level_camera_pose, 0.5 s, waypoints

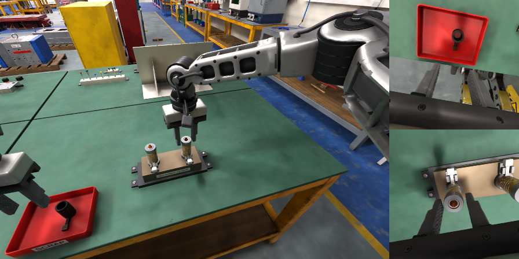R -27 358 372, 0 100 0, -94 0 -35, 39. L -336 332 156, 0 100 0, 97 0 22, 48. Base. Camera 1287, 0 65 76, 100 0 0
R493590343500600500406500465039 L416583289500600500597500522048 B500500500

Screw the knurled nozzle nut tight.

R493590343500600500498500400039
